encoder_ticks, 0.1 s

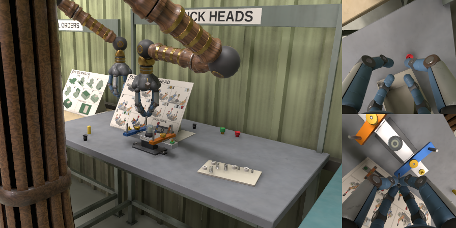R joints 34 58 -102 119 56 -96 -4, 476 -5 140, 0 0 -100, -2 100 0, 9, tips 0 -15 179, 14 0 179, 0 13 179, -14 0 179. L joints 52 94 -125 92 93 -55 -121, 686 396 139, 0 0 -100, 93 36 0, 42, tips 0 31 179, 31 0 178, 0 -30 179, -30 0 179. Torso joints 532. Base. Camera -524 -940 507, 76 60 -26, 63 -78 3
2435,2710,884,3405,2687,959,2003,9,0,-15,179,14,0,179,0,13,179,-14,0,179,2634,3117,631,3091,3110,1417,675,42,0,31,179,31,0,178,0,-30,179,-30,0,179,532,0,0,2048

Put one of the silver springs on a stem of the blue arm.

2437,2702,871,3396,2674,970,1998,0,0,-12,177,9,1,176,0,8,176,-9,-1,176,2634,3117,631,3090,3110,1417,674,42,0,32,179,31,-1,179,-1,-31,179,-30,0,179,532,0,0,2048
